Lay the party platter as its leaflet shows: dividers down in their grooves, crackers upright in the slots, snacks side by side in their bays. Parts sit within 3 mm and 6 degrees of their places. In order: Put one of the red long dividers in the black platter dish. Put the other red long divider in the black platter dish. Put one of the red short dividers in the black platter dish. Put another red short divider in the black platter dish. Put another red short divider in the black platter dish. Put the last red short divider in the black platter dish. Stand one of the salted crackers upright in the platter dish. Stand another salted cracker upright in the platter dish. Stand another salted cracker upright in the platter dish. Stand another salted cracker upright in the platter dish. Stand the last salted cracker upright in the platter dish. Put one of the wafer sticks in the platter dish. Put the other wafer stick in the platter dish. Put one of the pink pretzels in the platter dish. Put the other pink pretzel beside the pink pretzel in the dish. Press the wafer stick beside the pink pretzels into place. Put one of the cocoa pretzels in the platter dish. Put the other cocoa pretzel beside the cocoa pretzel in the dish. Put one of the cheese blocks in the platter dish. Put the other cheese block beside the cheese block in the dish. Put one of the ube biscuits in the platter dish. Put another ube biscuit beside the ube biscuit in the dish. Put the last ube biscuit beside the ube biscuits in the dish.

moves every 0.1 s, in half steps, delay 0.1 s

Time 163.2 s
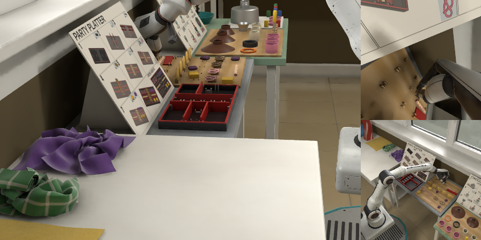C521 R469623716511582556401502517000t521557677i524575678m509562601r486558589l469557581e589545640

R530488583486500489500m500500503r500500503l500500502
R532490587484500487500l500500501
R533494585484500487500r500500501
R532494583486500489500
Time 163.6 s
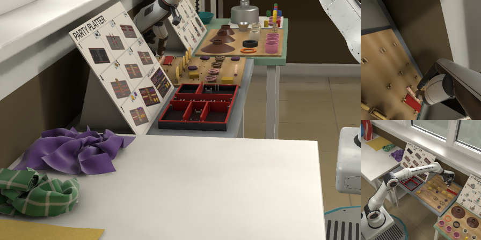C521 R476620732519586548402512516000t521554677i523579678m509562605r486557594l470556584e586550649

R528498578488500492500
R522504569492500495500
R514508552496500495500
R508510531
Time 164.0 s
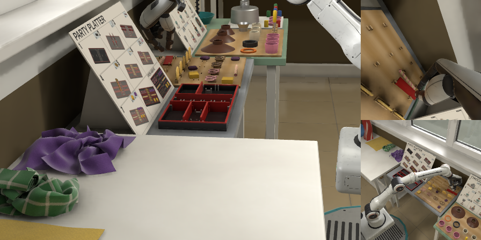C521 R482620748524589539403520514000t521554677i523579678m509562605r486557594l470555585e581560661

R505504515
R502500504
hold
R501498498
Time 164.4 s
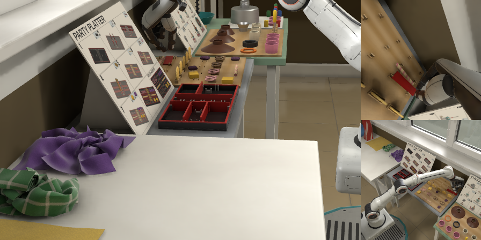C521 R483622753525589538403521514000t521554677i523579678m509562605r486557594l470555585e580564664

hold
hold
hold
R501510498499502502500
R502520497
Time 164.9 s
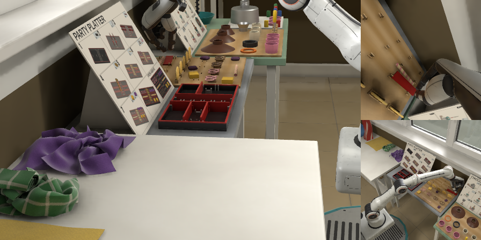C521 R483622753525589539403521514000t521554677i523579678m509562605r486557594l470555585e580564664

R502518489
R499504483500500500500
R497498479
R496500476
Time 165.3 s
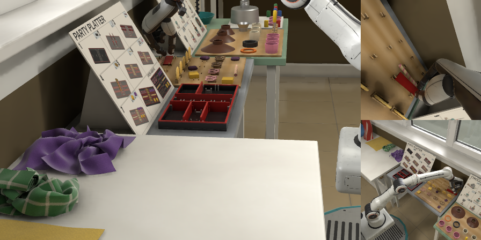C521 R483625750525589538403521515000t521554677i523579678m509562605r486557594l470555585e581562663

R497498479
R497498479
R496498476i500501500
R495498475
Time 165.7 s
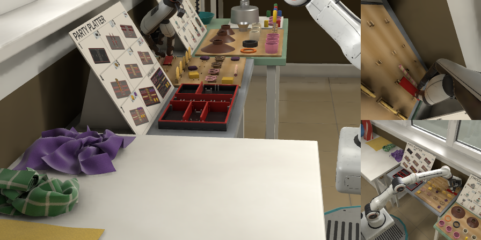C521 R482625746525589538403521515000t521554677i523579678m509562605r486557594l470555585e581560660

R496500476
R496498481
R499498487
Ri500501500
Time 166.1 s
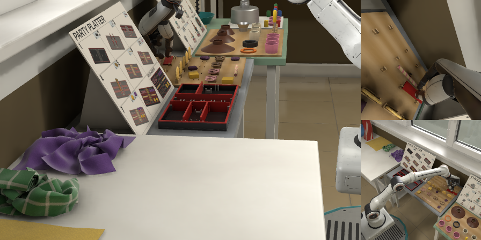C521 R480625741525589538403521515000t521554677i523579678m509562605r486557594l470555585e582558658

hold
hold
hold
hold
R500498488
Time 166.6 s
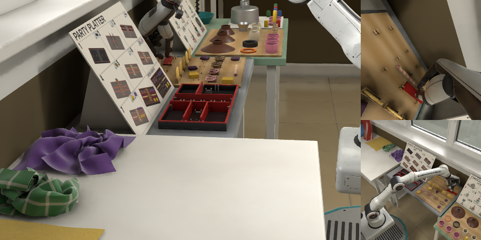C521 R480626741525589538403521515000t521554677i523580678m509562605r486557594l470555585e582558658

R500498478
R500496471i500499500
R500498471
R498498473
